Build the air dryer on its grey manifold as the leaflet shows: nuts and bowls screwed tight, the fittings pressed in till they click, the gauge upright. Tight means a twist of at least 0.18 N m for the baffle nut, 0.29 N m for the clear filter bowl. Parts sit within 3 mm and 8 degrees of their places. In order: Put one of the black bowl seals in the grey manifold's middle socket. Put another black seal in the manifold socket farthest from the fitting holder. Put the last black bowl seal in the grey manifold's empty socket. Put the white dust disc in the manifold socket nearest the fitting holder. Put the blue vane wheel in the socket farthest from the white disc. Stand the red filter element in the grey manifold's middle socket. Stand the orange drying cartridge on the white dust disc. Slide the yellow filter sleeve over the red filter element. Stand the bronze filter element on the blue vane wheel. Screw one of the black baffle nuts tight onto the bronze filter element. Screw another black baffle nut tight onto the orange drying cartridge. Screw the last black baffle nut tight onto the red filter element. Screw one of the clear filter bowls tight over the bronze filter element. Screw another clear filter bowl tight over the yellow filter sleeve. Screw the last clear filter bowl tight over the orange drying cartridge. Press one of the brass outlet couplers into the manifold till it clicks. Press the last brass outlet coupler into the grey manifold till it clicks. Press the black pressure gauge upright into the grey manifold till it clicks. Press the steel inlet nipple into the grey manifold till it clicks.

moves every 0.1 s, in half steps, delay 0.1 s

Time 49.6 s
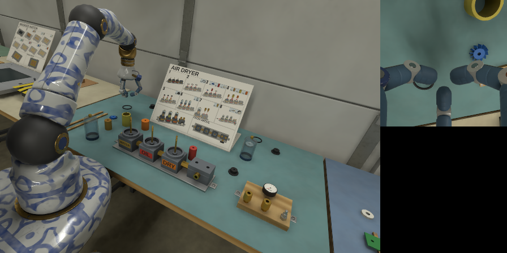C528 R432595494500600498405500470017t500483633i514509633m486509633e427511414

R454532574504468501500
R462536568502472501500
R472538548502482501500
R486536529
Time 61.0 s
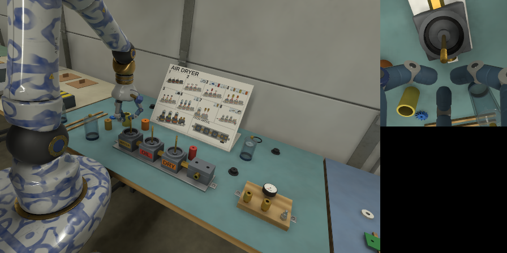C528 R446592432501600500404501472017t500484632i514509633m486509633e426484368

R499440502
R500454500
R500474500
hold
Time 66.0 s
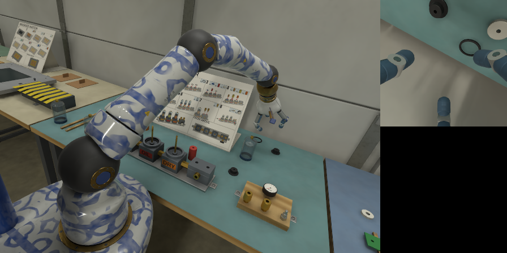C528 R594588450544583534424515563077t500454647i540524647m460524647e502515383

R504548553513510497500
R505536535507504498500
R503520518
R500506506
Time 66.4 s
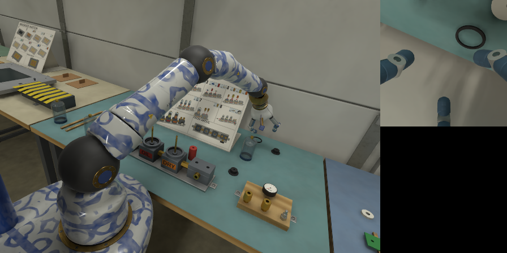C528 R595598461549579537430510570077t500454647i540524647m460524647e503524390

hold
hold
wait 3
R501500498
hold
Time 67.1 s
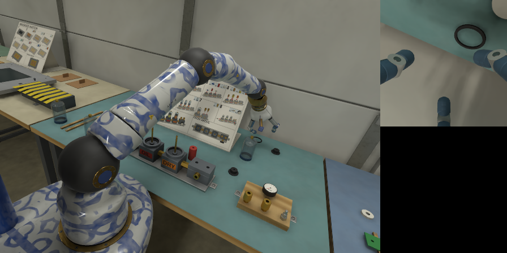C528 R595599462549579537430510570077t500454647i540524647m460524647e503525390

hold
hold
R517510513
R534522526
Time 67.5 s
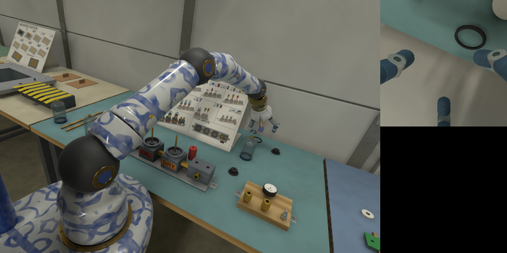C528 R596599462549579538430510570077t500454647i540524647m460524647e504525390

R534536526
R526542520
R516542511
R505540504
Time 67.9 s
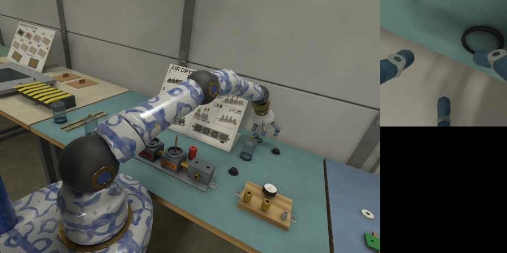C528 R602608467549579537430511570077t500454647i540524647m460524647e510539393

R500520500
R500506500
Ri502500500
Ri503500500
hold
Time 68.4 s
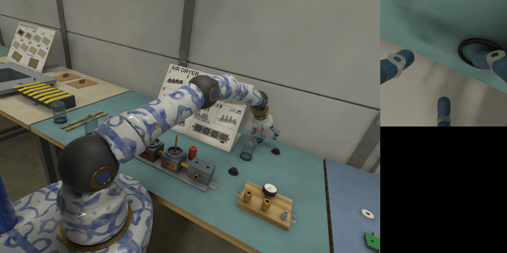C528 R602612467549579537429510570075t500454647i538523646m460524647e511543394

R500504500i504501500
R500506500
Ri505501501
hold
Ri506502501
Ri507502502
R502504499
R508504488496498499500i508502502
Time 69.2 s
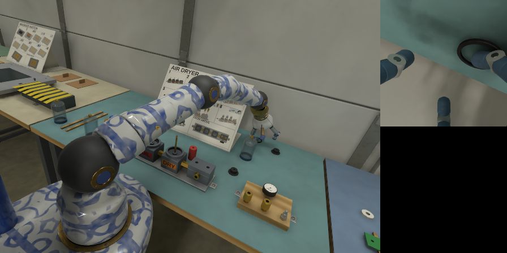C528 R602612467549579538429510570075t500454647i538523646m460524647e511543394

R513504475492498500500
R516506459490496499500i510500501e502490494
R514506450488496499500e502482492
R506506443486496498500i511499500e497468487
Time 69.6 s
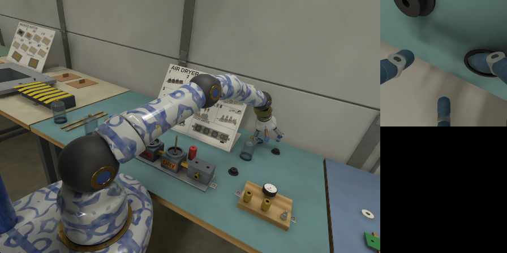C528 R605612461548581534428514568075t500454647i537525647m460524647e511542393

R496506441485496500500i512499500e496460486
R490506439487496503500i513499500e494458484
R492506440490498506500e497464481
R496508439493500509500i512502501
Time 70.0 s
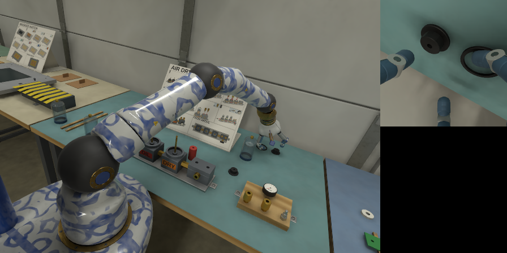C528 R604612449547584529426519564075t500454647i539522646m460524647e511533389

R499508437495502511500
R499508437497504512500i512503501
R496510439499504512500
R495510438499504512500
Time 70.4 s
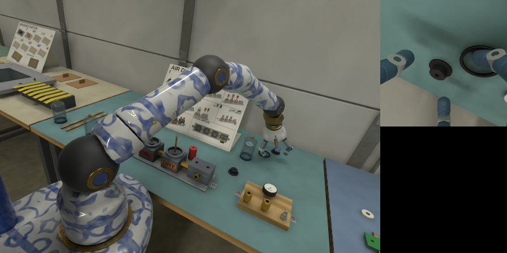C528 R603612436540588526426515566076t500454647i539522646m460524647e512527383

R493510438499504512500
R490510441501504511500i513503500
R488510445502504509500
R491508452500504506500
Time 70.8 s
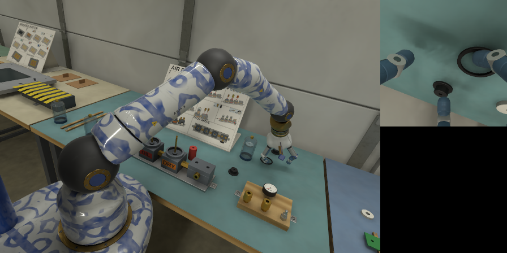C528 R601613423534591525427508568076t500454647i539523646m460524647e514522376

R492508462i514503501
R494508477
hold
hold
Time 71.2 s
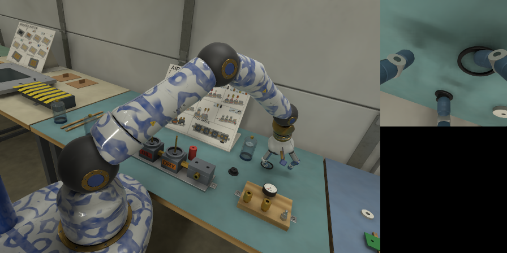C528 R600613417532591525428506569077t500454647i540524646m460524647e514518371

hold
R501488498t500506496i499497497m505497496
R499472498500500500500t500510492i491494491m510494490
R499474498501508502500t500512488i489496494m510494488
R501484498505518505500t500511490i490496491m510494490
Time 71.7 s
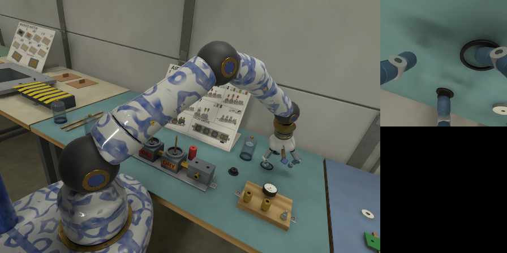C528 R600611417532591525428506569068t500459643i540521644m465521643e513517371

R500492500506526510500t500509493i490495492m509494494
R498494499507530512500i490494493m509494497
R498496499509534513500i490494497m508495499
R501498498507534512500t500502500i491495499
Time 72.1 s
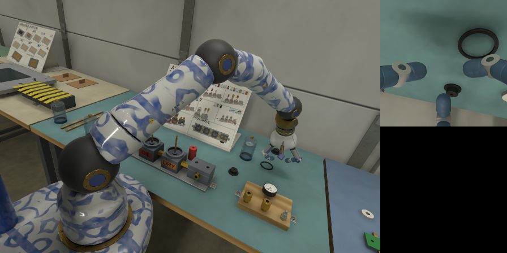C528 R600608416530593523442499581041t500472633i526515634m477513633e512517372

R501496498507534512500t500503500i491495500m505498500e495510517
R498496499507536512500t500506500i495497500m505498500
R496498499507536512500t500506500i496498500m504498500
R499498498507534512500
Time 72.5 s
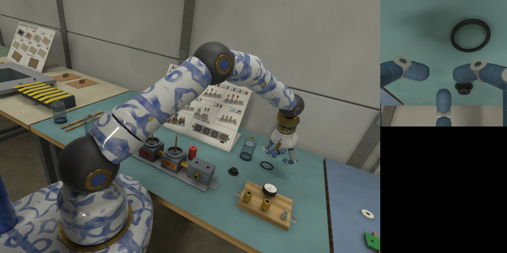C528 R599607416527594520467489594026t500475633i517510633m483510633e512519376

R499498498507534512500t500504500
R499498498505536512500t500504500
R499498498506536510500t500500499i498499499m501499499
R498498499506534510500t500503498i494497497m505497497
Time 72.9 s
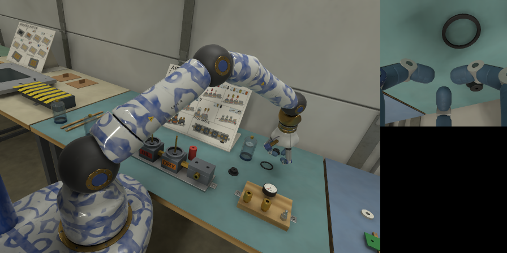C528 R599607415524595518495483598019t500481633i515509633m486509633e512521377

R498496499505534512500t500502500i500500499m499500500
R498498499505536512500i501501501m499501501
R499498498504536509500
R497498497504536509500i502501501
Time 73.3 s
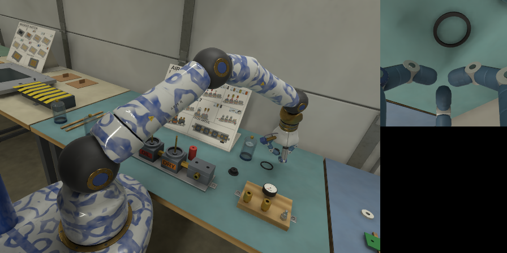C528 R598606415520597516523479595015t500483632i513508632m487508632e512523379

R498498499504536509500i501500500
R498498499504536509500
R498498499504536509500
R496498499504536509500
